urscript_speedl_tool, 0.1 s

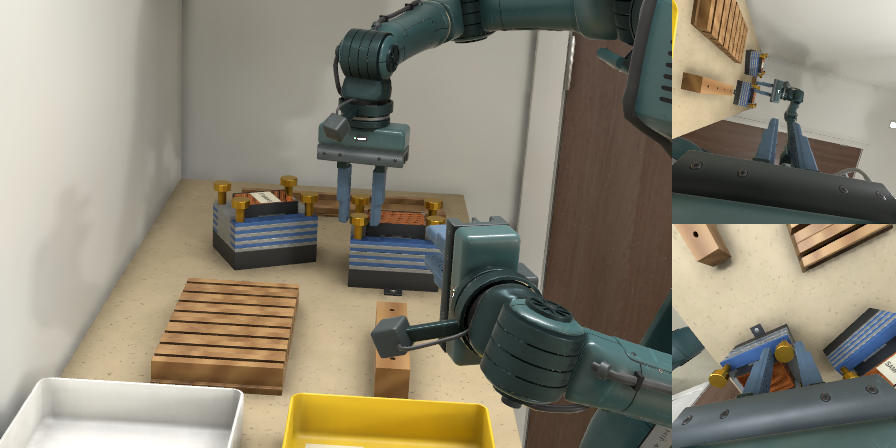R 53 453 1388, 0 100 0, -97 0 23, 31. L 108 333 930, -23 -1 97, -1 -100 -1, 17. Base. Camera 553, 2 32 95, 100 -5 0

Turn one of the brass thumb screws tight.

speedl(in_tool([0.000, 0.000, 0.000, 0.01, 0.00, -2.21]), a=5) # right
rq_move(184) # right
speedl(in_tool([0.000, 0.000, 0.000, 0.00, 0.00, 0.00]), a=5) # left
rq_move(216) # left
set_base([0.000, 0.000, 0.00])
